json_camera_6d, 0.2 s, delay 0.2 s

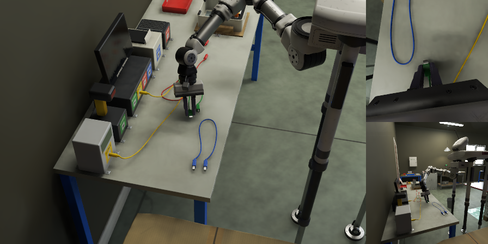R 28 -39 1901, 7 93 36, -99 11 -9, 16. Base. Camera 1314, -2 -72 -69
{"arm": {"position": [0.028, -0.039, 1.901], "rotation": [0.125, 0.354, -0.927, -0.990, 0.111, -0.091], "gripper": 0.016}, "base": [0.000, 0.000, 0.000]}

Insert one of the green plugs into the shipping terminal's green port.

{"arm": {"position": [-0.006, -0.062, 1.890], "rotation": [-0.236, 0.344, -0.909, -0.969, -0.157, 0.193], "gripper": 0.006}, "base": [0.000, 0.000, 0.000]}
